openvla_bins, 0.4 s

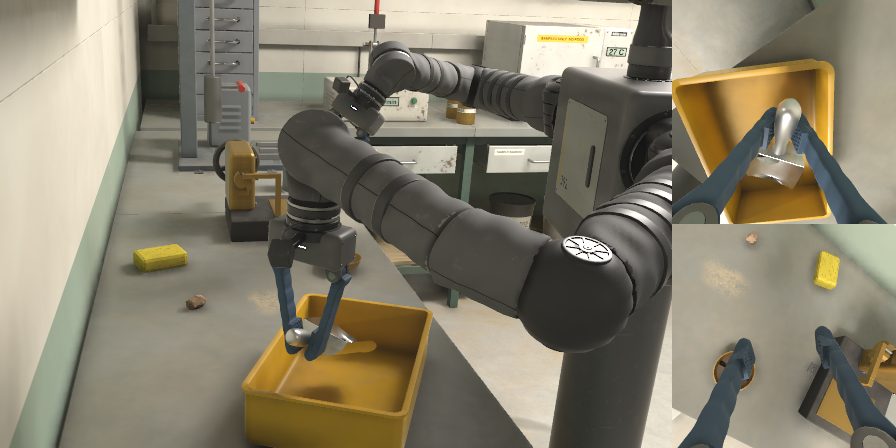R -41 -109 1426, -60 80 6, -71 -57 41, 72. L -38 151 908, -7 94 33, -87 -22 45, 10. Camera 557, 4 -95 -32

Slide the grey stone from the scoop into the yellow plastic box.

128 128 128 128 128 128 148 133 121 135 106 123 139 0
